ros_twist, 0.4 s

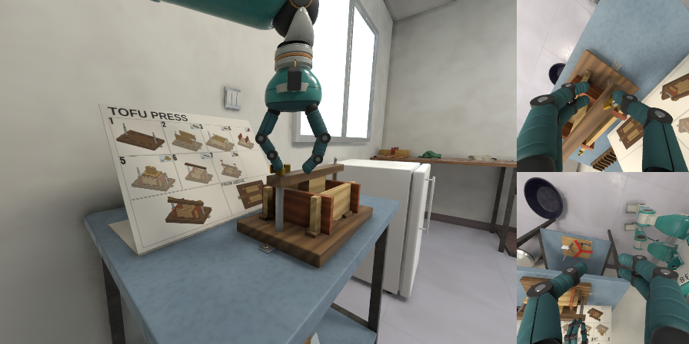R 405 -188 179, -3 25 -97, -100 1 3, 44, tips 0 -31 145, 12 30 146, -12 30 146. L 513 145 155, 1 0 -100, -28 96 0, 32, tips 0 23 144, 12 -27 146, -12 -27 147. Base. Head 27 9. Camera 183 42 190, 88 45 -15, 45 -89 0

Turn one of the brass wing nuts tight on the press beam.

right_twist: {linear: {x: 0.000, y: 0.000, z: 0.000}, angular: {x: 0.00, y: 0.00, z: 0.00}}
right_gripper: {position: 0.044}
right_thumb: {thumb_x: 0.000, thumb_y: 0.000, thumb_z: 0.000}
right_index: {index_x: 0.000, index_y: 0.000, index_z: 0.000}
right_middle: {middle_x: 0.000, middle_y: 0.000, middle_z: 0.000}
left_twist: {linear: {x: 0.081, y: 0.003, z: -0.002}, angular: {x: 0.00, y: 0.00, z: 0.06}}
left_gripper: {position: 0.038}
left_thumb: {thumb_x: 0.000, thumb_y: 0.009, thumb_z: 0.005}
left_index: {index_x: 0.000, index_y: 0.000, index_z: 0.000}
left_middle: {middle_x: 0.000, middle_y: 0.000, middle_z: 0.000}
cmd_vel: {linear: {x: 0.000, y: 0.000}, angular: {z: 0.000}}
head: {pan: 0.00, tilt: 0.00}
